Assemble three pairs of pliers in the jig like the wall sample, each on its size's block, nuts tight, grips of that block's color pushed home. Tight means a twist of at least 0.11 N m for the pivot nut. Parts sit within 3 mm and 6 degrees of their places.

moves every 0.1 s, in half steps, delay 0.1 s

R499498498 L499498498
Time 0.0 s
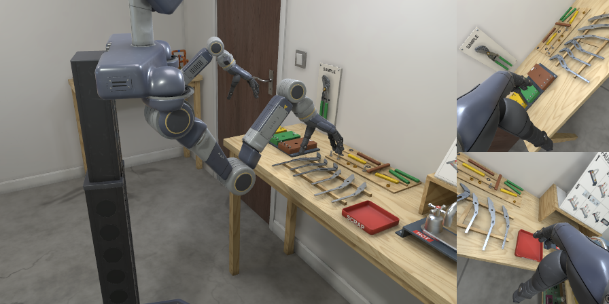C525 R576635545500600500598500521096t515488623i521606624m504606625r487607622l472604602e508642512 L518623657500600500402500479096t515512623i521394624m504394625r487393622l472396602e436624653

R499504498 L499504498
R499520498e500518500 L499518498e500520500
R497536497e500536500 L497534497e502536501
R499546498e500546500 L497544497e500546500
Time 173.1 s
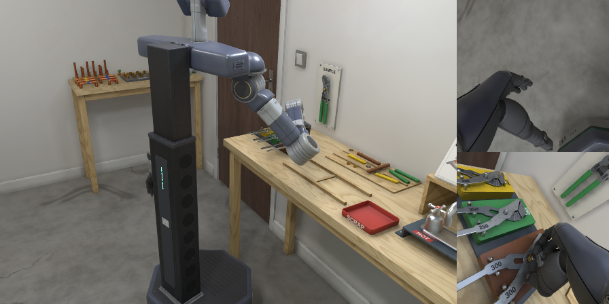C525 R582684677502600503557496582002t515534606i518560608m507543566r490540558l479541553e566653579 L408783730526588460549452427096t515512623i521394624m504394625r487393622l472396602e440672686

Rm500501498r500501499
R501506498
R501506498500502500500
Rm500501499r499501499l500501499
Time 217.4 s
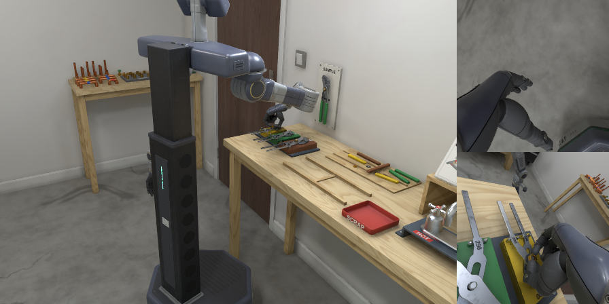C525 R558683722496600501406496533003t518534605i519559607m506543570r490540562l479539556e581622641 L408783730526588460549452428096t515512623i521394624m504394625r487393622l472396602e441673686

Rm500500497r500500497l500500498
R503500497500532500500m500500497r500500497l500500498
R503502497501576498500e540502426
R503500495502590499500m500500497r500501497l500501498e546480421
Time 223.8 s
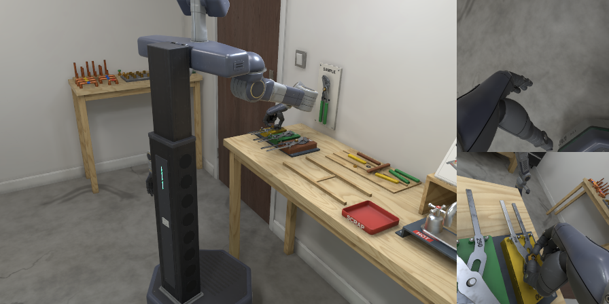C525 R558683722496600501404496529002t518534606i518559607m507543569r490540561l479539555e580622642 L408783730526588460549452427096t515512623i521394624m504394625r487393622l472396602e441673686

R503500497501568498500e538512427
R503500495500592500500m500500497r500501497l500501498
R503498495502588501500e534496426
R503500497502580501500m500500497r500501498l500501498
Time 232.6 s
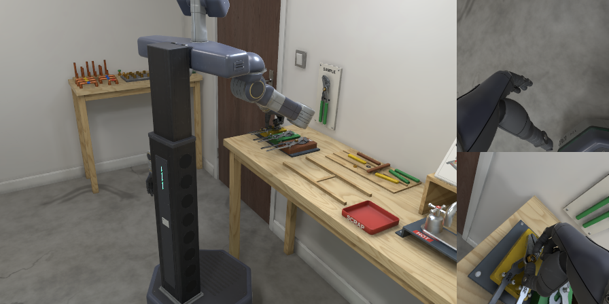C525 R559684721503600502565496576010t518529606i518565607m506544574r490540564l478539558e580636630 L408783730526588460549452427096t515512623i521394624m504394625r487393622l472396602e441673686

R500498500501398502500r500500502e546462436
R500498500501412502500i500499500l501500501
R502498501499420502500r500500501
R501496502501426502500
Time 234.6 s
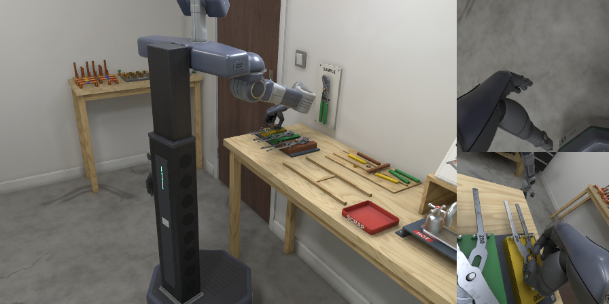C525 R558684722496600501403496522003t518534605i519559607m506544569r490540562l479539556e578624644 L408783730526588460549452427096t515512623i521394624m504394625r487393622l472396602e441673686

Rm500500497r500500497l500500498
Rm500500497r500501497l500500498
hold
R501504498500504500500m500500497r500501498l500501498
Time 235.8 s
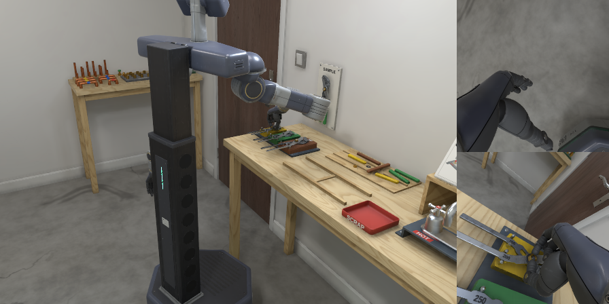C525 R559684722499600503470496595003t518534606i518559608m506545562r490542556l478542551e589624621 L408783730526588460549452427096t515512623i521394624m504394625r487393622l472396602e441673686

R501504496500568500500
R499504496500570500500
R499504496500572500500
R501504496500584500500
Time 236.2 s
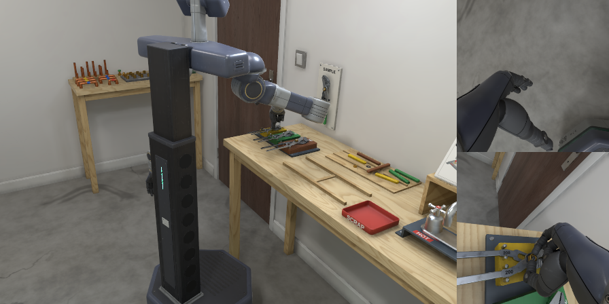C525 R559684721501600503528497596003t518534606i518559608m506545562r490542556l478542551e587629622 L408783730526588460549452427096t515512623i521394624m504394625r487393622l472396602e441673686

R501504496501600498500e456542557
R499504496501610498500
R499504496501612498500e437524589
R501504496500612500500
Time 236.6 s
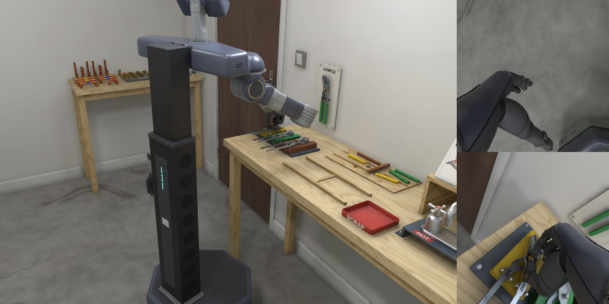C525 R559684721503600502583496555003t518534606i518559608m506545562r490542556l478542551e576636637 L408783730526588460549452427096t515512623i521394624m504394625r487393622l472396602e441673686

R499504496500612500500e424506592
R499504496498612499500
R499504496498608499500t501505498i501493497
R499504496499574498500t501502499i501497499
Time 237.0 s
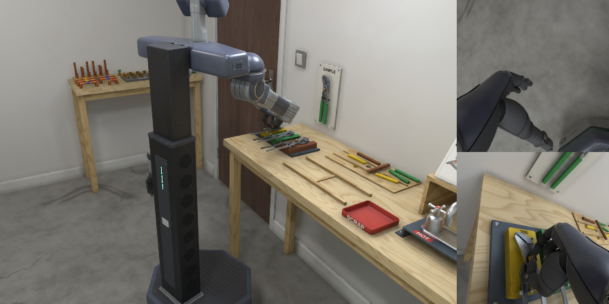C525 R559684721503600499597497477003t517534606i518559608m506545562r490542556l478542551e560636655 L408783730526588460549452427096t515512623i521394624m504394625r487393622l472396602e441673685

R499502496501532498500t500499500i500501500
Rt500498500i500502500
Rt500496500i499503500
Rt500496500i499504500
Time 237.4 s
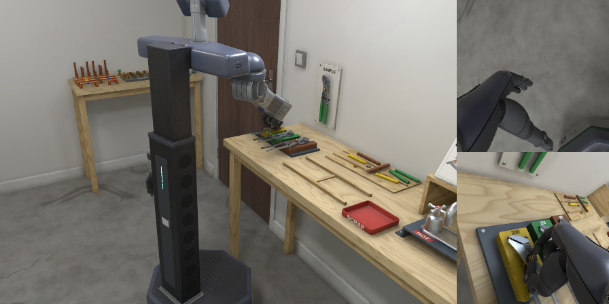C525 R559684720504600499593496464006t517532606i518561608m506545562r490542556l478542551e556636657 L408783730526588460549452427096t515512623i521394624m504394625r487393622l472396602e441673685

hold
Rt500499500i500503500m500499502r500499502l500499501
R501500498500496500500m500499506r500499504l501498503
R502498499500464500500t500501501l501498506e528500479
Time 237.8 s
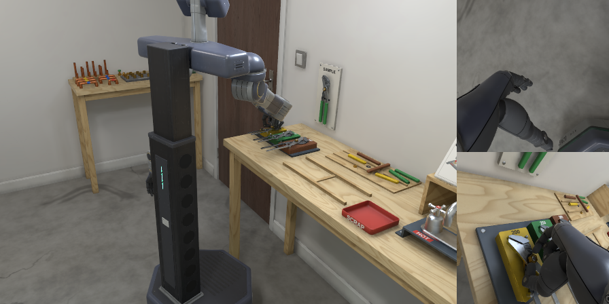C525 R559684721504600499595496468010t517529606i518565608m506544566r490541559l478541553e557636657 L408783730526588460549452428096t515512623i521394624m504394625r487393622l472396602e441673685

R503498497500420500500m500500506r500499506l500499503
R503500497500398500500m500500506l500500502e575508427
R503498497500392500500m500500505r500499505l500500502
R501500498499392502500r500500502e572494414
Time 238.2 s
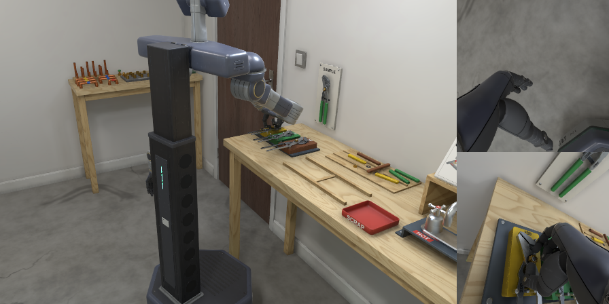C525 R559684721504600501594496533010t517530607i518565608m506543572r490540564l478540556e571637643 L408783730526588460549452427096t515512623i521394624m504394625r487393622l472396602e441673686

R500500500499392502500r500500502
R500498500502392501500m500500501l501500501e560478414
R500498500502392501500l501500501
R502498501502404501500e543458445
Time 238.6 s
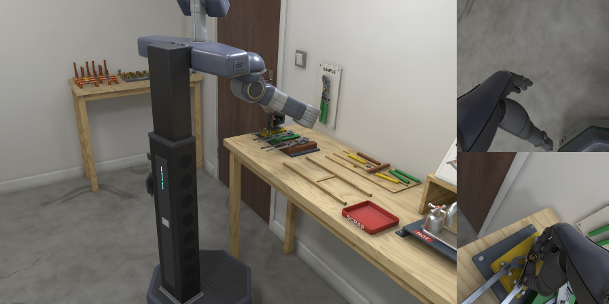C525 R559685721502600503533497594009t517530607i518565608m506543574r490540566l479540558e584633625 L408783730526588460549452427096t515512623i521394624m504394625r487393622l472396602e441673686

R502498501501418502500l500500501
R504498501499424502500l500499501
R503498503500430500500t500499500
R503496503502434501500e508472508
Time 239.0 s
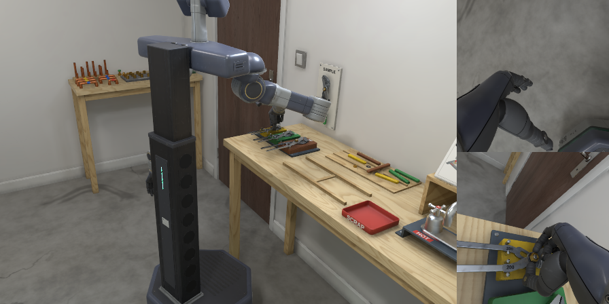C525 R559685721500600503484497599009t517530607i518565608m506543574r490540566l478539559e589624621 L408783730526588460549452427096t515512623i521394624m504394625r487393622l472396602e441673686

R501496502501434502500
R501496502502430501500
R498498501500424500500
R496498501500420500500t500503500i500496500e474508559
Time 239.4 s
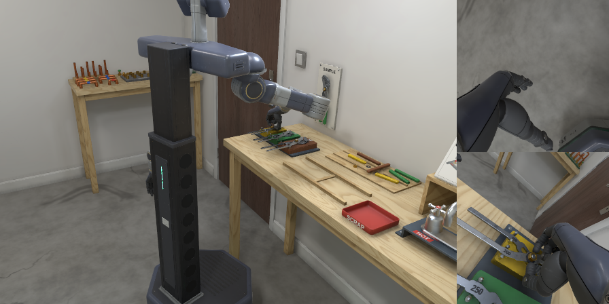C525 R559684722498600502437497578010t517529606i518565608m506543574r490540566l478539559e587625626 L408783730526588460549452427096t515512623i521394624m504394625r487393622l472396602e441673686

R496500499500408500500t500505500i500495500
R496498499502402501500i500495500
R494496498501432502500i500499500
Rt501500499i501497498
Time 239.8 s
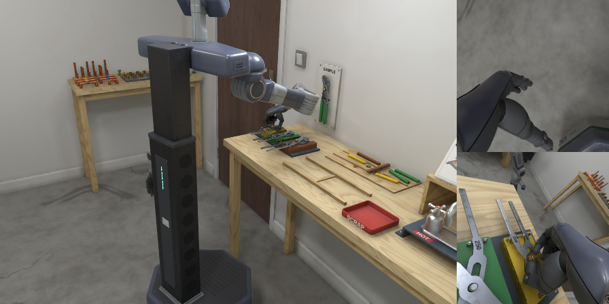C525 R558684722496600501404495527005t517532607i518561609m506543574r490540566l478539559e579624643 L408783730526588460549452428096t515512623i521394624m504394625r487393622l472396602e441673686

Rt501503497i501495497m500500498r500500498l501501498
R502500494501500498500t501506496i501492496m500500497r500500497
Rt501505497i501495497r500500498l501500498
R501498498t500501500i500501500m500500501r500500501l500499501
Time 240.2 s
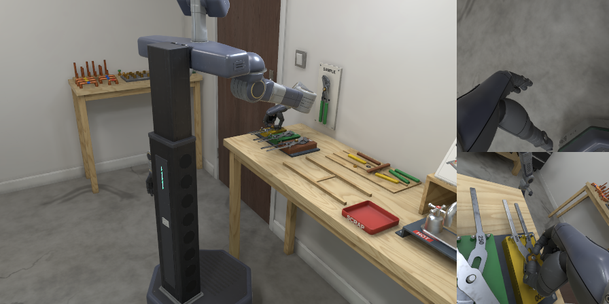C525 R558684722496600501403496525003t518533605i518559607m506543571r490540564l479540557e579623644 L408783730526588460549452427096t515512623i521394624m504394625r487393622l472396602e441673686

Rt500498501i500504501r500500502l500500502
Rt499496501i499505501m500500502l500500502
Rt500501500i500499500m500500502r500500501
R499498496500494500500t500505499i500495499m499500500r500500499l500500499
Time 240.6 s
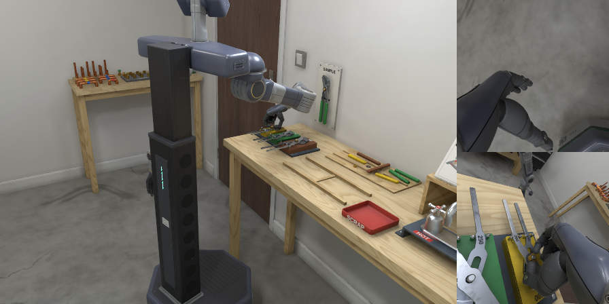C525 R558684722496600501403496525007t517531606i518563608m506543573r490540566l479539559e579623644 L408783730526588460549452427096t515512623i521394624m504394625r487393622l472396602e441673686

R499498496500490500500t501509497i501492497m500500497r500500497l500500497e494490513
R499498498500492500500t500502500i500500501m500500501r500500501l500500501
Rt500501499i500498499m500500501r500500501l501500501
Rt500504498i501495498m500500499r500501499l501500499
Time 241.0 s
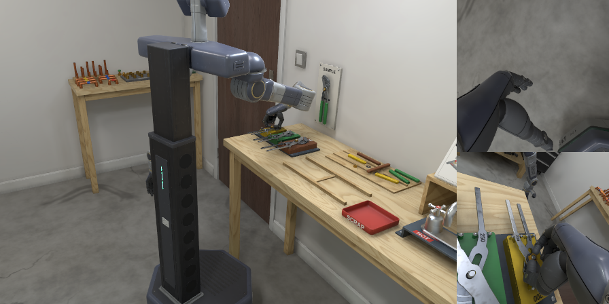C525 R558684722496600500402496520003t518534606i518560608m506543573r490540566l478539559e578622645 L408783730526588460549452427096t515512623i521394624m504394625r487393622l472396602e441673686

R501498498t501506497i502493496m500500497r500500497
Rm500500497r500500497
Rt501507497i501493497m500500497r500500497l501500498
Rm500500497r500500497l501501498
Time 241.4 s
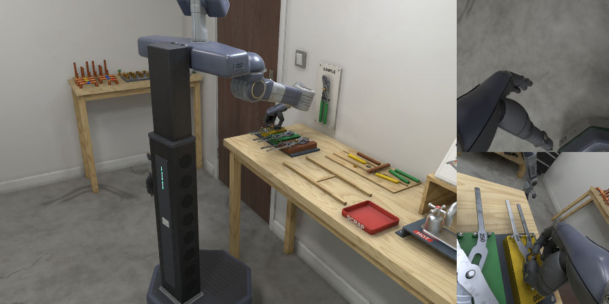C525 R558684722496600500402496520002t518534606i519559608m506543569r490540562l479539556e578622646 L408783730526588460549452427096t515512623i521394624m504394625r487393622l472396602e441673686

Rm500500497l500501498
R499498496i501493496m500500497r500500497l500500498
Rm500500497l500500498
R499498496
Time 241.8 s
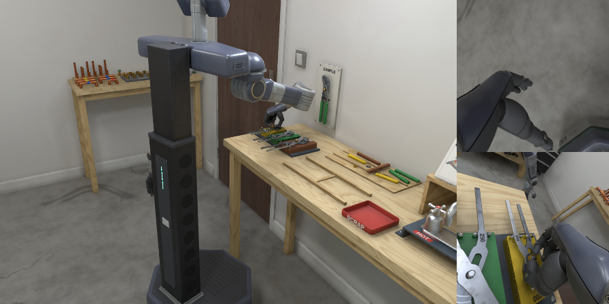C525 R558684722496600501402496520002t518534606i518559608m506543566r490540559l479540553e578622645 L408783730526588460549452427096t515512623i521394624m504394625r487393622l472396602e441673686

Rm500501497r500501498l500501498
hold
hold
R503498497500544500500m500501499r500501499l500501499
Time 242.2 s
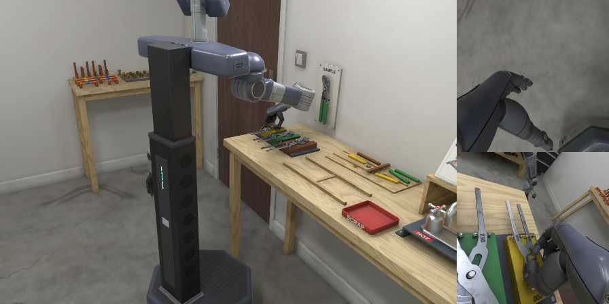C525 R558684722496600500402496520003t518534606i518559608m506544563r490541557l478541552e578622645 L408783730526588460549452427096t515512623i521394624m504394625r487393622l472396602e441673686

R503498497501586498500e550520406
R503498495502596501500
R503498495502590501500r499501499e534498424
R503498497500582500500
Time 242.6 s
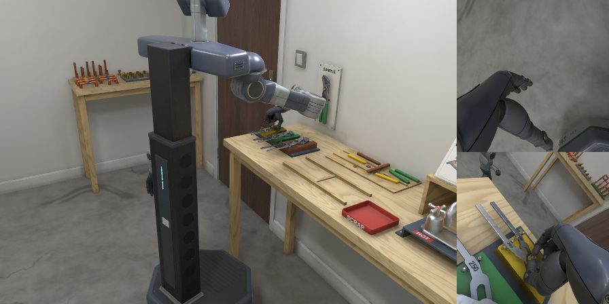C525 R559684722498600502434497575003t518534606i518559608m506545563r490542556l478542551e587624627 L408783730526588460549452427096t515512623i521394624m504394625r487393622l472396602e441673686

R501498496500572500500
R501498496502566501500
R501498496502564501500e509482490
R499500496500564500500
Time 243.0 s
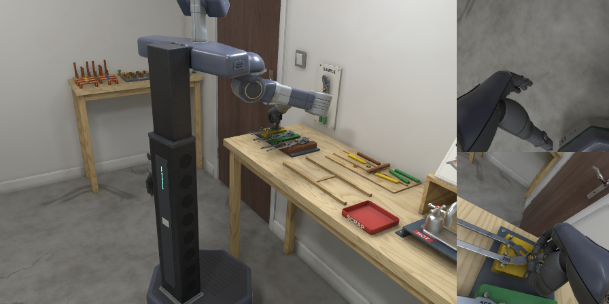C525 R559684721499600503479496598003t518534606i518559608m506545563r490542556l478542551e590620621 L408783730526588460549452427096t515512623i521394624m504394625r487393622l472396602e441673686

R499500496500566500500
R501498496500566500500
R501500496500576500500
R501500496500594500500e463548548
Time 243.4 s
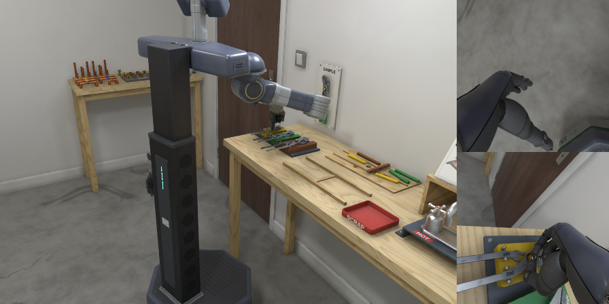C525 R559684721501600503530497595003t518534606i518559608m506545563r490542556l478542551e587626624 L408783730526588460549452427096t515512623i521394624m504394625r487393622l472396602e441673686

R501500496500606500500
R501500496501610498500e440530588
R499500496501612498500
R499500498500612500500e424514592
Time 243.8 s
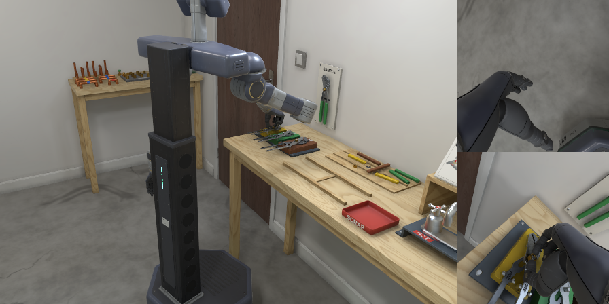C525 R559684721503600502589496545003t518534606i518559607m506545563r490542556l478542551e575634640 L408783730526588460549452427096t515512623i521394624m504394625r487393622l472396602e441673686

R499500498498610499500
R499500498498610499500e418494582
R499500496498586499500t500504498i500496498
R499498496498542499500t501500500i500500501
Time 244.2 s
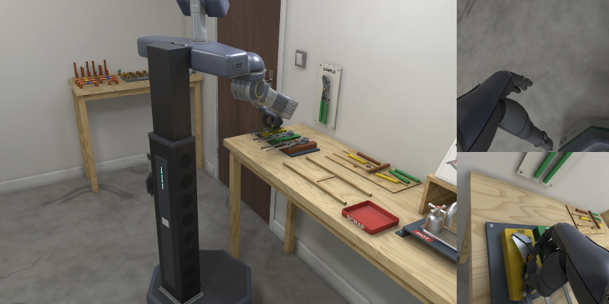C525 R559684720504600499596496471003t517534606i518559607m506545563r490542556l478542551e560633657 L408783730526588460549452427096t515512623i521394624m504394625r487393622l472396602e441673686

R501496496499488502500t500498500i500502500
R505496497499434502500t500497501i499503500
R505496497500402500500t500496500i500504499e573502434
R503498497500392500500
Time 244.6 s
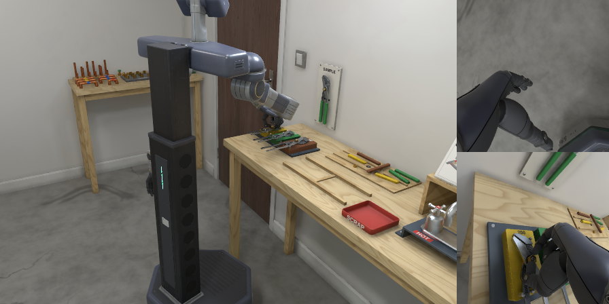C525 R559683721504600500600496509008t518530607i518562608m506545563r490542556l478542551e568634649 L408783730526588460549452427096t515512623i521394624m504394625r487393622l472396602e441673685

R501500498500390500500t500498499e576488415
R498500499500390500500
R500500500499390502500t500501500m500499503r500499502l500499502e562474413
R498500499499390502500t500501500m500498507r500499504l500499503
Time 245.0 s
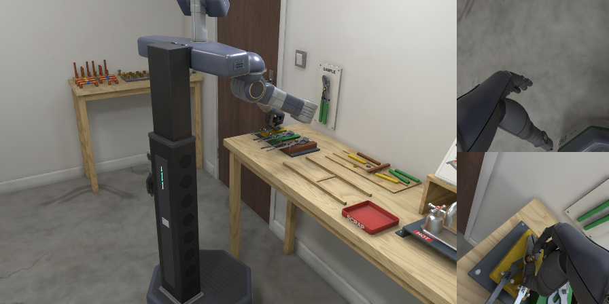C525 R559684721503600502553497584010t518529606i518564607m506544564r490542557l478541552e583631631 L408783730526588460549452427096t515512623i521394624m504394625r487393622l472396602e441673686

R500498500501400502500m500498507r501497505l501498506e543456439
R500498500501416502500m500499507r500499506l500499504
R502498501502426501500m500500505l500500503
R500498500502432501500m500501504r500501503l500500502
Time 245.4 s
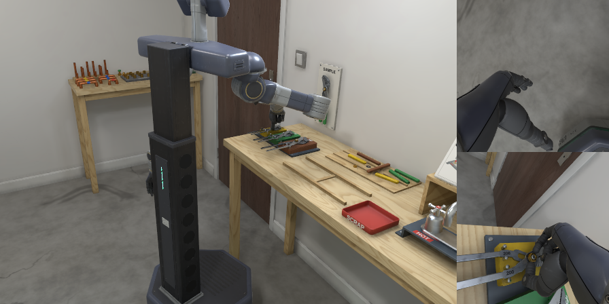C525 R559684721501600503500497600009t518530606i518564607m506543572r490540563l478540557e590622622 L408783730526588460549452427096t515512623i521394624m504394625r487393622l472396602e441673686

R501496502501436502500i500501500r500500502e509466506
R501496502499440502500r500500502
R499496502502440501500r500500502l501500501
R498498499502432501500
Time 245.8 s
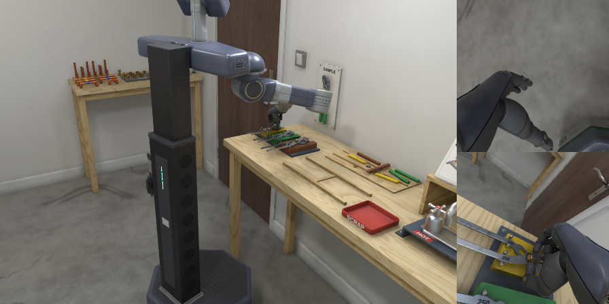C525 R559684722499600503456497590010t518530606i518565607m506544574r490540565l478540558e590620623 L408783730526588460549452427096t515512623i521394624m504394625r487393622l472396602e441673686

R496498499500424500500e469550539
R496500499500416500500t500505500i500496500l500499501
R497502497500406500500
R496498499500406500500i500496500
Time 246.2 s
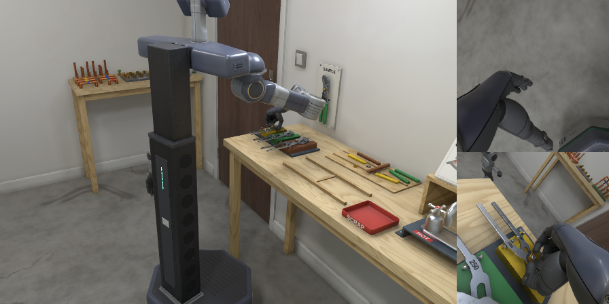C525 R559684722497600501412496547005t518533606i518562607m506544574r490540566l479539559e583626636 L408783730526588460549452427096t515512623i521394624m504394625r487393622l472396602e441673685

R496496499502440501500i500501500
Rt500498500i500499500
Rt500501498i501497498m500500498r500500498l500500499
Rt500504497i501493497m500500497r500500497l501500497
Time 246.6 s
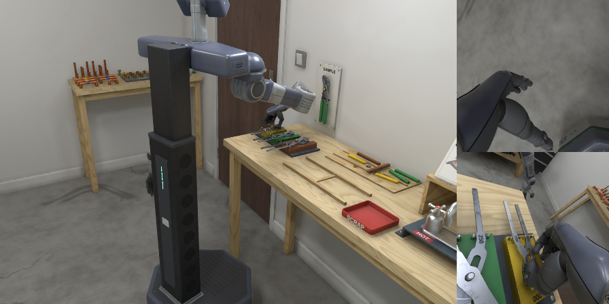C525 R558683722496600501403495522005t518533606i518561607m506544574r490540566l478539559e578624644 L408783730526588460549452427096t515512623i521394624m504394625r487393622l472396602e441673686

R501500496t500507497i501492497m500500497
Rm500500497r500500497l501501497
R501502498498528499500m500500497r500500497l501501497e516504469
R503504497499572498500m500500497
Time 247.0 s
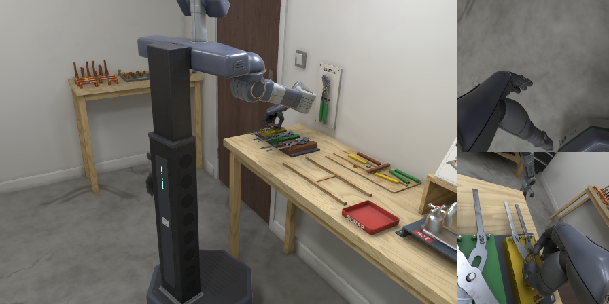C525 R558683722496600501405496530003t518534606i518559607m506544570r490540562l479540556e580624642 L408783730526588460549452428096t515512623i521394624m504394625r487393622l472396602e441673686

R505504497501594498500t501507497m500500497r500500497l500500498e544518404
R505504497502594501500m500500497l500500498
R503504497502588501500
R503504497502578501500m500500497r500501497l500501498
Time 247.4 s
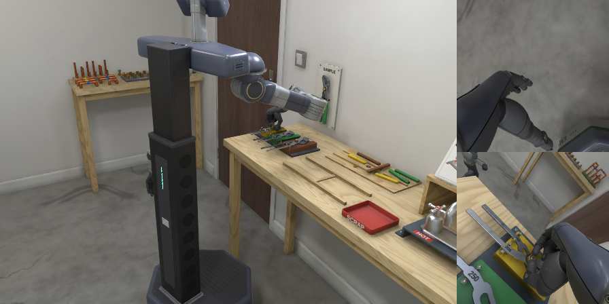C525 R559683722499600503444497583003t518534605i518559607m506544566r490540559l479540553e587626624 L408783730526588460549452427096t515512623i521394624m504394625r487393622l472396602e441673686

R503504497502570501500
R501504496500568500500
R501506496499568502500i501493497m500501498r499501499l500501499
R501506496500570500500
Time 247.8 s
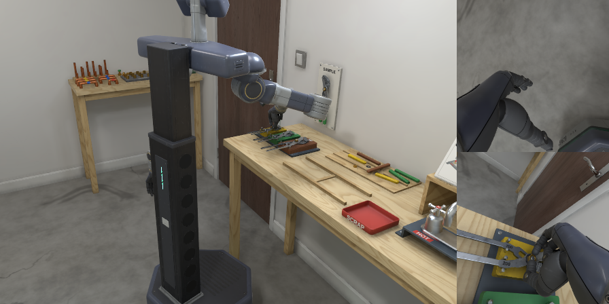C525 R559683721500600503491497600003t518534605i518559607m506544564r490541557l479541551e589624621 L408783730526588460549452427096t515512623i521394624m504394625r487393622l472396602e441673686

R501506496500572500500
R501504496500582500500t500506498r500502499
R501504496501598498500
R501504496501608498500e448538573
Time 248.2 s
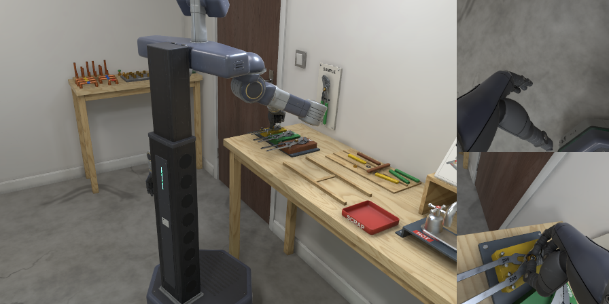C525 R559684721501600503550497586003t518534605i518559607m506545562r490543556l478542551e583633627 L408783730526588460549452427096t515512623i521394624m504394625r487393622l472396602e441673686

R501504496501612498500
R501504496501612498500e430518591
R502506494501612498500
R501506496498612499500e419500586
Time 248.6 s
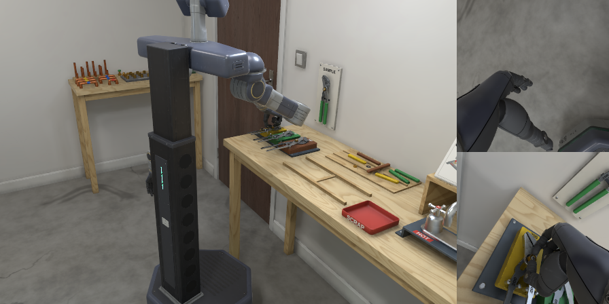C525 R559684721503600502597496522003t517534605i518559607m506545562r490543556l478542551e569637646 L408783730526588460549452427096t515512623i521394624m504394625r487393622l472396602e441673686

R499506496498612499500
R500504494499584498500t501503499i501497498
R500502494500538500500t501500500i500500501
R502500494500482500500t500498500i500502500
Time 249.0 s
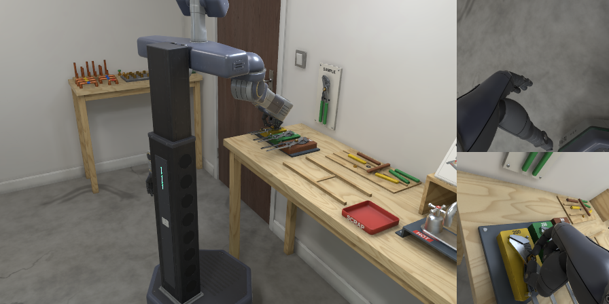C525 R558684721504600499594496465003t518534605i519559607m506545562r490543556l478542551e557636657 L408783730526588460549452427096t515512623i521394624m504394625r487393622l472396602e441673685

R505500495500428500500t500496500i499503500e553506454
R505500497500398500500i499504499
R503500497500392500500e580502418
R501500498500390500500t500499500i500501500
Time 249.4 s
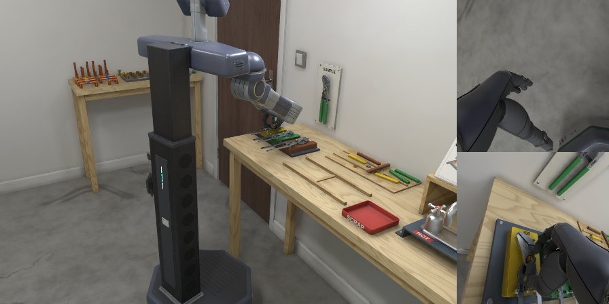C525 R559684721504600501592496539009t518530605i518563607m506545562r490543556l478542551e570637644 L408783730526588460549452427096t515512623i521394624m504394625r487393622l472396602e441673686

R500498500500390500500e570488407
R500498500501390502500i500501500m500499502r500499502l500499501e563476409
R500498500501388502500t500500501m500499506r500498503l500499503
R500498500502398501500i500501501r500498507l500499503e545460439
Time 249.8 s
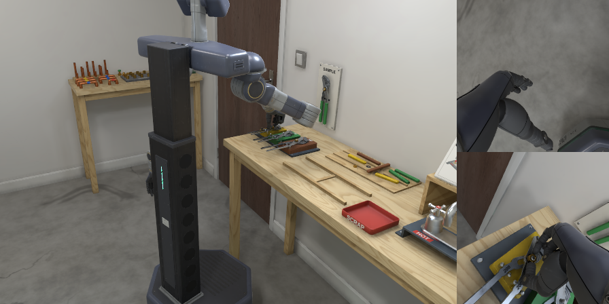C525 R559684721502600502534497594010t518530606i518564607m506544566r490542558l478541553e584633625 L408783730526588460549452427096t515512623i521394624m504394625r487393622l472396602e441673686

R500496500502416501500m500500506r500500505l501499505
R500498500501426502500m500500506r500499503
R502498501501430502500m500500505r500500502l500500503
R502496501502434501500r500500502l500500502
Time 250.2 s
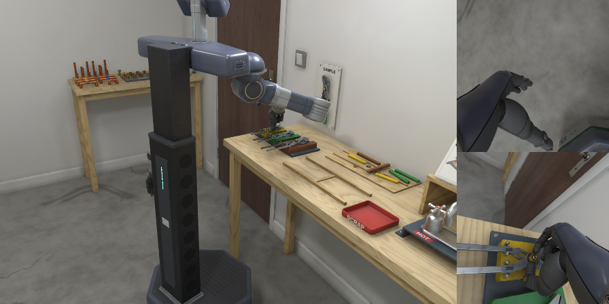C525 R559684721500600503485497599010t518530606i518564608m506544572r490541563l479540557e589624621 L408783730526588460549452427096t515512623i521394624m504394625r487393622l472396602e441673686

R501496502502434501500m500500502r500500502
R499498502500430500500r500500502l500500502
R498498499499424502500
R496498499501418502500t500501500i500499500r500499501l501499501e476506558
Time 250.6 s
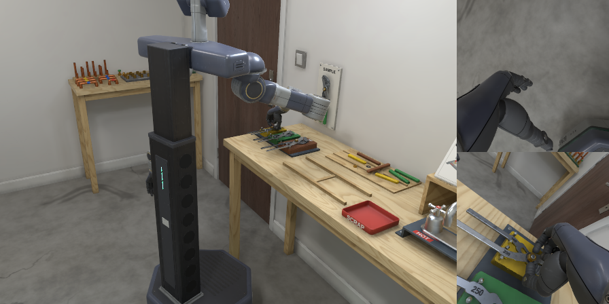C525 R559684722498600502438497578010t518530606i518564608m506544574r490541565l478540559e587626626 L408783730526588460549452427096t515512623i521394624m504394625r487393622l472396602e441673686

R496498499502410501500t500505500i501495500r500499501
R496498499501400498500
R494498498500418500500i501494500
R496498499501460502500t500502500i500500499
